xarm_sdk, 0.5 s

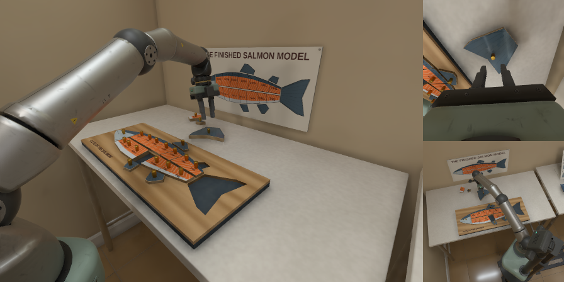R 669 -262 912, -16 -13 -98, 62 -79 0, 32. Base. Camera -146 -339 1172, 91 7 -42, 7 -100 -2
arm.set_servo_cartesian([669.4, -261.7, 911.6, 179.8, 11.9, 38.1])
arm.set_gripper_position(248)
base.move(0.0, 0.0, 0.0)

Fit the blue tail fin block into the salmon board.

arm.set_servo_cartesian([667.9, -262.4, 900.7, 179.7, 0.1, 32.3])
base.move(-0.1, 0.0, 0.0)
